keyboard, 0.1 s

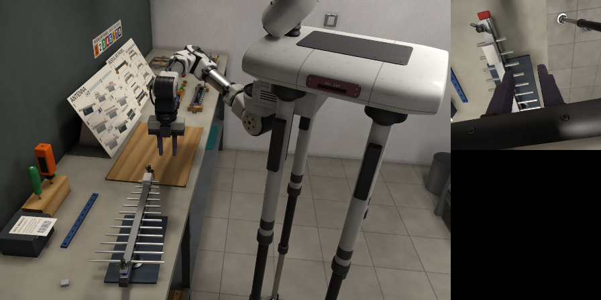R -159 674 1055, 0 100 -1, 100 0 2, 32. Base. Camera 917, 2 53 85, 100 -4 0

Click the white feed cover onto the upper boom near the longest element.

> d1
